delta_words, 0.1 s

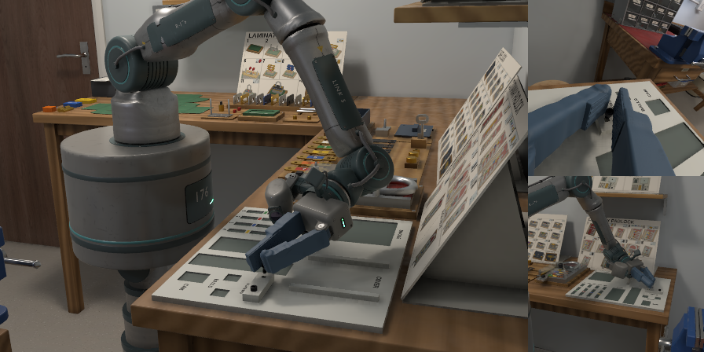R -19 375 827, -71 34 -61, -66 -1 75, 8. Base. Camera 423, -1 29 96, 100 3 0

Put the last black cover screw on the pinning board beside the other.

R down 3 close 3 B500500500
